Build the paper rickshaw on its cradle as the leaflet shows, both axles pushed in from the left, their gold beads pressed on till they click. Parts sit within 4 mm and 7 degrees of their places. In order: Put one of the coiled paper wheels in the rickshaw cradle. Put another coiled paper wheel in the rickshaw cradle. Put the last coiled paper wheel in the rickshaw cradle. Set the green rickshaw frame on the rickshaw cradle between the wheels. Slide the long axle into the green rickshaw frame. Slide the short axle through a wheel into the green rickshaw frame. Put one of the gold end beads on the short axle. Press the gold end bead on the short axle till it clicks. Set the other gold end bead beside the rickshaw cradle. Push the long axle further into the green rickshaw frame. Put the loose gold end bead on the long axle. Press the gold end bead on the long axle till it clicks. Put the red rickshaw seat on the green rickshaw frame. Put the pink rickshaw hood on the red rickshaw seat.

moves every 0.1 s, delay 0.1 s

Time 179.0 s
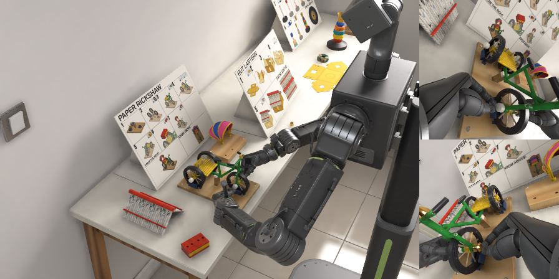C537 R532787577458533416417525551000t510533604i515540604m506537556r492535550l482534545e638759632 L521787556557522579575446461000t508463604i515459605m506463557r492465550l482466545e548733454

Rt504513496i502490496m500500498l500500498 L498499496t506488496i502510496m500500498r500499498l500499499
Rt503509497i500494497l500500499
Rt503506498i497496498 Lt506493498i501506498l500499499
Rt503498501i496504501m500499502r500499502l500500502 Lt505498500i499500500r499500500l500501500
R502500500t504498501m500499505r500499504l500499504 Lt505499500m500500502r500501502l500501502
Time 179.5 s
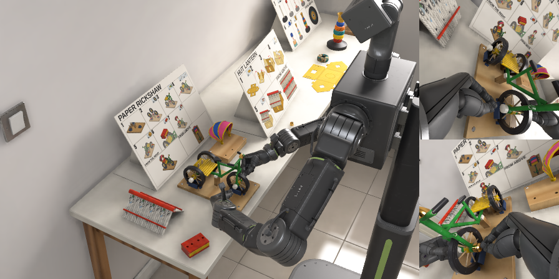C537 R532787577458533416417525551000t508538603i516537603m506537554r492536548l482534544e638759632 L520787555557522579575446461000t508461604i516461604m506463555r492464548l482465544e548733454

Rm500500506r500499505l500499504 Lt505502501i500498501m500500504r500501504l500501503
Rt505499501i500505502r500500502l500500501 Lt504500500m500500505r500501505l500501504
R501499500t504495501i499510503r500500502l500500501 Lm500500505r500501504
Rt504487501i499519503m500500502r500500502l500500501 Li500499500l501501502
R500499499t504484500i499521501r500499503 Lt503498499i501500500
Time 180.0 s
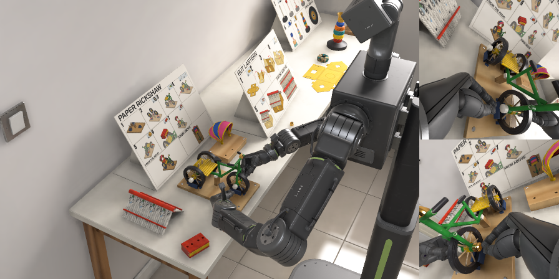C537 R532787577458533416417525551000t508535604i515541605m506537560r492535553l482534547e638759632 L520787555557522579575446461000t508465604i515459605m506463560r492466553l482467548e548733454

Ri499516500l500500501 Lt503499499i500499500r500500501
Ri499507498l500500501 Lt503499500i500497501l500500501
Ri499501499l501499502 Lt503499500m500500501
Rt501500500i499498499 Lt503498500i500498501
R501500499 Lt503495498i500502499m499500500l500500499
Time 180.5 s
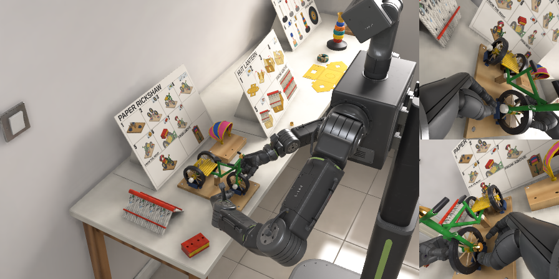C537 R532787577458533416417525551017t512519604i513560606m506537562r492534556l482533549e638760632 L520787555557522579575446461000t509465604i516458605m506463562r492466555l482467550e548733454

R500500498 Lt503494498i500504498m500500498r500500498l500500498
R499499496 Lm500500497
R498499495 Lt503496499r500500498l501499498
R497499494 Li501503499m500500497r500500498
R497500495 Lr500499498l500499499
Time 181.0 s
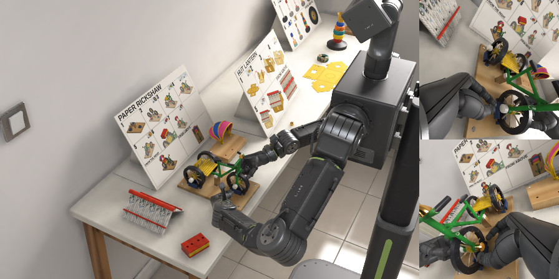C537 R531787575458533416417525551016t512519604i513559606m506537562r492534556l483532550e637760630 L520787555557522579575446461000t509464604i516458605m505463559r492466553l482467547e548733454

R498499496 Ll500500499
hold
R501499499
Lt502497499i500502499
hold
hold
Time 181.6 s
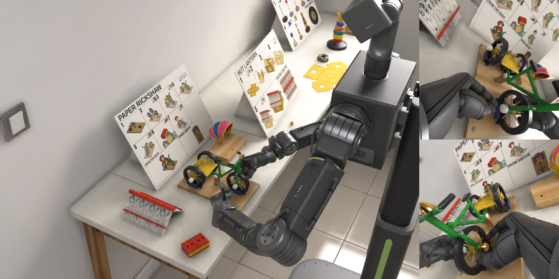C537 R530787574458533416417525551016t512519604i513559606m506537562r492534556l483532550e636761629 L520787555557522579575446461000t509463603i517458605m505463557r492465551l482467546e548733454

Rt500503500i500496500
Rt500504500i500494500
hold
Rt500503501i500494500
Rt500503500i501494500
Rt500504500i501494500
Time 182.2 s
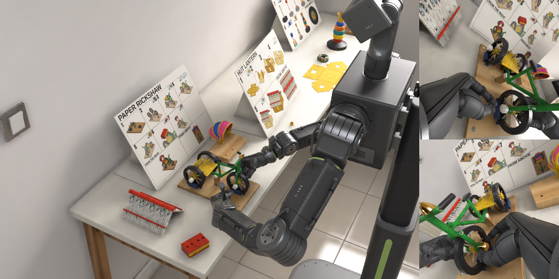C537 R530787574458533416417525551009t513523604i513553606m506537562r492534556l483532550e636761629 L520787555557522579575446461000t509463603i517458605m505463557r492465551l482467546e548733454

Rt500505500i501494500
Rt500505499i500495498l500501499
Rt501509497i501491496m500500498r500500498
Rt501513496i502488495m500500497l500500498
Rr500500497l500500498
